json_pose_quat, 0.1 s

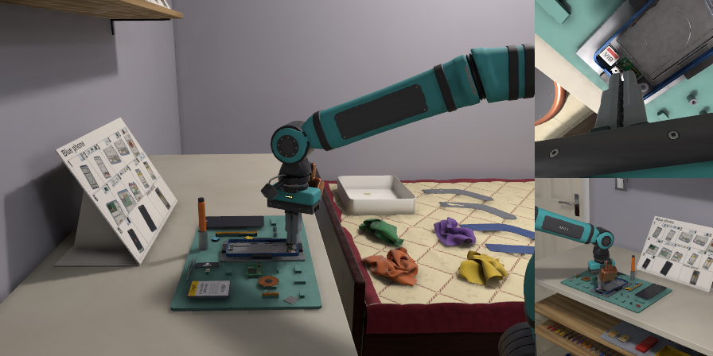R 562 -150 842, 0 0 -100, 92 -39 0, 2. Base. Camera 538 821 1274, 8 -95 -29, -100 -8 -1
{"arm": {"position": [0.562, -0.150, 0.842], "rotation": [0.001, -0.835, -0.550, -0.001], "gripper": 0.002}, "base": [0.000, 0.000, 0.000]}

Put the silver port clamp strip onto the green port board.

{"arm": {"position": [0.565, -0.149, 0.844], "rotation": [0.001, -0.955, -0.296, -0.001], "gripper": 0.006}}
